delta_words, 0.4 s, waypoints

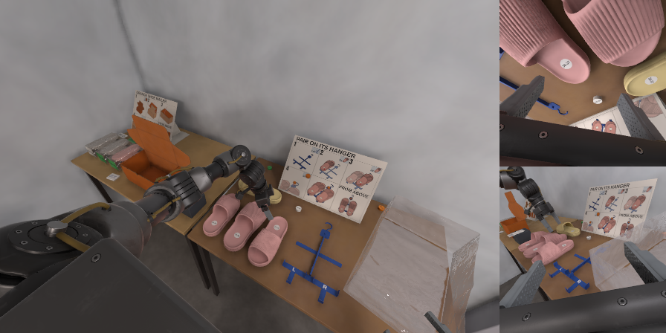R 375 599 113, -27 12 95, 96 -5 28, 110. L 80 700 543, 34 94 2, -4 -1 100, 102. Base. Head 33 41. Camera 1634, 0 66 75, 100 0 0

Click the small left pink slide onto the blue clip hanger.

R right 0 L right 21 down 11 near 35 tipnear 9 ccw 34 tipleft 12 B500500500
